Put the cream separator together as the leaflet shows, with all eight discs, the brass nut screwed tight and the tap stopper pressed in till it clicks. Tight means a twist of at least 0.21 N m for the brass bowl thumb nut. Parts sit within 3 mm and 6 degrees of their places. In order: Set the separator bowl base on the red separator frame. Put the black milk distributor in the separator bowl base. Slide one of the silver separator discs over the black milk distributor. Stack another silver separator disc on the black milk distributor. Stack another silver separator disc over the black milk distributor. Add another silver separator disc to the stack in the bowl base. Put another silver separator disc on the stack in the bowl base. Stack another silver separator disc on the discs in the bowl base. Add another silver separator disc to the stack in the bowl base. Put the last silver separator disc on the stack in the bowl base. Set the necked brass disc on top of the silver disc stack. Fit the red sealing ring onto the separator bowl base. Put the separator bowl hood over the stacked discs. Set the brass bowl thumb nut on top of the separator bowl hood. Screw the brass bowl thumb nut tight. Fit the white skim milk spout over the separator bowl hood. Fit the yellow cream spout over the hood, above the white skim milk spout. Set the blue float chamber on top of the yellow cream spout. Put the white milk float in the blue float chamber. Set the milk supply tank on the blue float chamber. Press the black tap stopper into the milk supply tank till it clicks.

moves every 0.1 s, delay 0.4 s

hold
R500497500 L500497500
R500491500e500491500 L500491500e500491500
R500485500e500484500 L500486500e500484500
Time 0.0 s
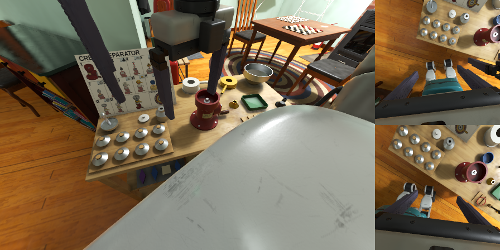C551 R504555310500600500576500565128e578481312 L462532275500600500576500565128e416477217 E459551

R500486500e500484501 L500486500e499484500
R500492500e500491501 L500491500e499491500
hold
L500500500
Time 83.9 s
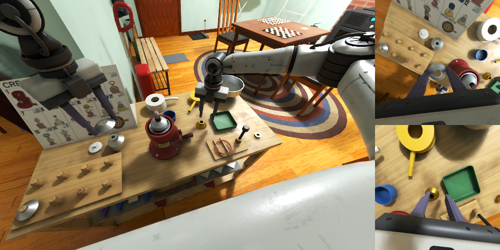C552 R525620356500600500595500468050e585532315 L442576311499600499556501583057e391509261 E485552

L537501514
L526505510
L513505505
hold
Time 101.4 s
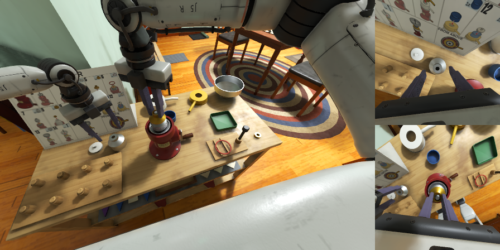C552 R474582323500600500595500468026e548511314 L418611325500600500566500575075e385528260 E485552

hold
R500500500500500500540
R500500500500500500540
R500500500500500500540
R500500500500500500540
R500500500500500500540
R500500500500500500534
hold
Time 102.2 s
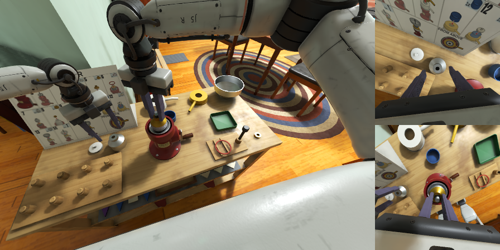C552 R474584323500600500595500468026e549513315 L418611325500600500566500575075e385528260 E485552

hold
hold
hold
R500498500
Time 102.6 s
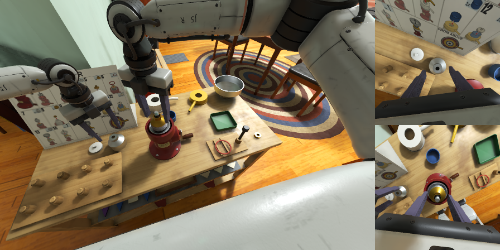C552 R474584323500600500595500468066e549513315 L418611325500600500566500575075e385528260 E485552

R503487500
R508475499500498500500
R521472498500495500500
R535477497500493500500
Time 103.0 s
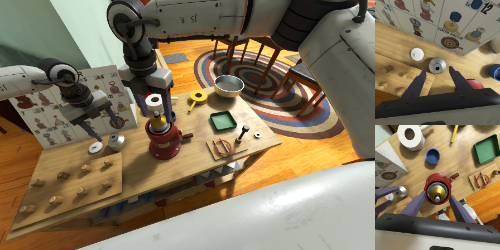C552 R474584323500600500595500468079e549513315 L418611325500600500566500575075e385528260 E485552

R546491497500491500500e545495498
R551505496499489499500e550502497
R552515496499487499500
R550522496500487499500
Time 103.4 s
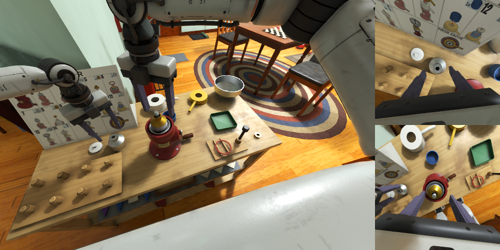C552 R481574323500600501596500472079e558508314 L418611325500600500566500575075e385528260 E485552

R548528496499486499500
R546531496499486499500
R544534496500487499500
R542536496500487499500e538519485
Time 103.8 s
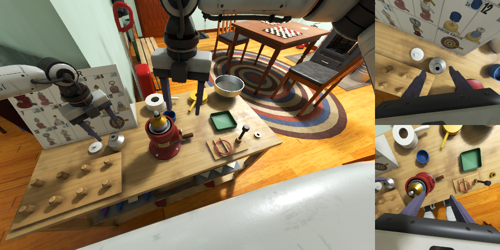C552 R503577321500600501599501490079e581511312 L418611325500600500566500575075e385528260 E485552

R539538497499487500500e534518483
R536541497500488500500
R531544497500490499500
R525544498500492499500
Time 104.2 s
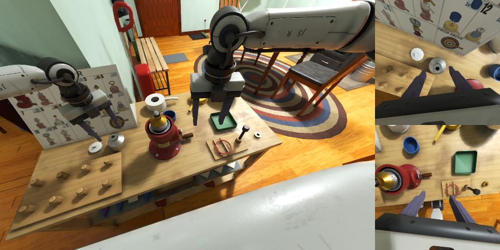C552 R521589320500600501600500508079e595519308 L418611325500600500566500575075e385528260 E485552

R516538499500495500500
R508529499500497500500
R503516500
R501505500
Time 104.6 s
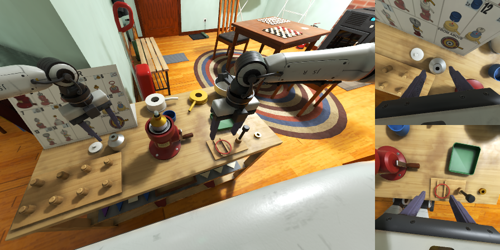C552 R537608318500600500596500527079e609528301 L418611325500600500566500575075e385528260 E485552

hold
hold
R499511501
R499522501
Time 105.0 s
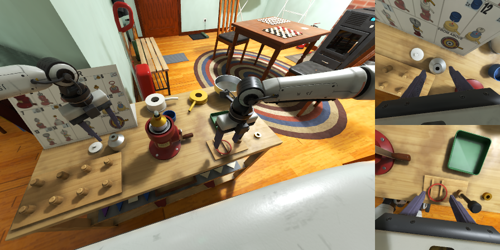C552 R541621318500600500595500532079e612534299 L418611325500600500566500575075e385528260 E485552

R500524501e494506505
R500520500
R500511500
hold
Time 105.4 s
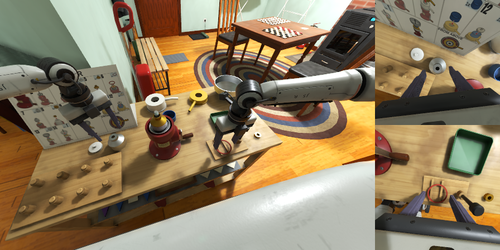C552 R541624318500600500595500532079e611534300 L418611325500600500566500575075e385528260 E485552

hold
R500500500500500500492
hold
hold
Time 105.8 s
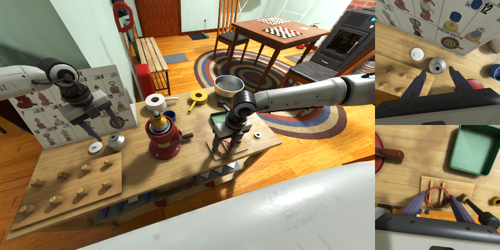C552 R541631318500600500595500532079e609537301 L418611325500600500566500575075e385528260 E485552

hold
hold
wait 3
R495485501
R487468502500501500500
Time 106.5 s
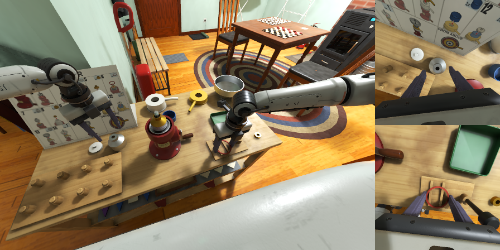C552 R541631318500600500595500532071e610537301 L418611325500600500566500575075e385528260 E485552

R463449503500507500500
R440435505500514500500e453470529
R430428505500518499500e440464530
R428426505500521500500e435462522
R429427505500523500500e433461513
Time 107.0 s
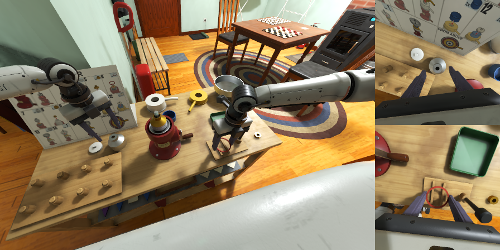C552 R537622319500600500596500529071e605532304 L418611325500600500566500575075e385528260 E485552

R429431505499524500500e430464505
R429453505499524501500e431473499
R435480505500523501500
R455507504501520501500
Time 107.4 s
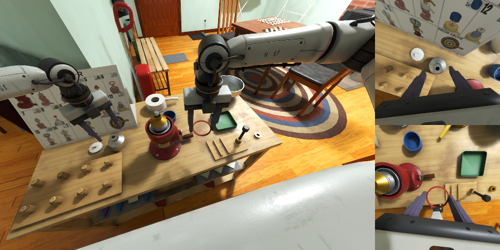C552 R510594321500600501600500505071e584520313 L418611325500600500566500575075e385528260 E485552

R477526503501516501500
R492539503501509501500
R498544502
R500538500500501501500
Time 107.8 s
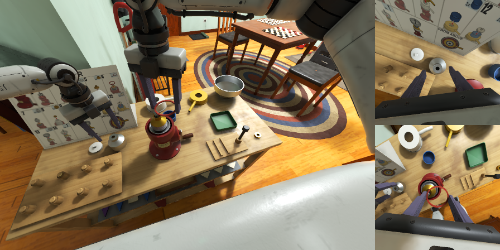C552 R480573323501600499595499470071e554508314 L418611325500600500566500575075e385528260 E485552

R500527500
R500514500
R500504500500499500497
R500500500500499500509
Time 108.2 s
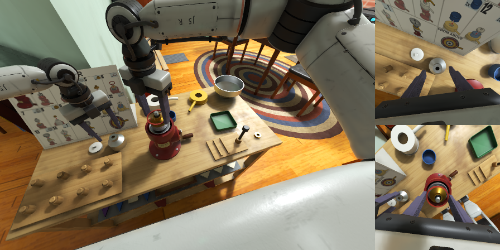C552 R474588324501600500590499456071e548515315 L418611325500600500566500575075e385528260 E485552

hold
hold
hold
hold
